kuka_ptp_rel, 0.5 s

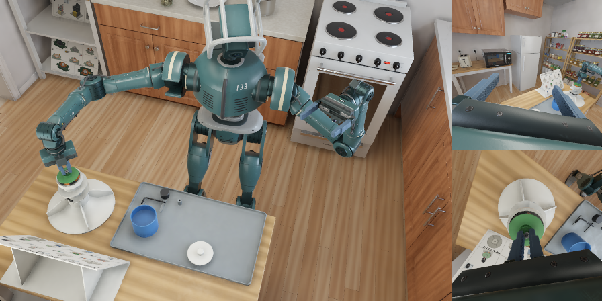R joints 79 68 -67 70 -98 101 142, 478 -524 241, -1 0 -100, -63 78 0, 12. L joints 39 56 33 121 -80 82 -6, 376 329 578, 78 -62 -7, -62 -76 -17, 110. Torso joints 399. Base. Camera 1240 172 1394, -65 -9 -76, -18 98 4

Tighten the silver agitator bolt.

R: PTP_REL {A1 0.15, A2 0.07, A3 -0.22, A4 -0.10, A5 0.26, A6 0.08, A7 -48.54}
R: GRIP(22.8)
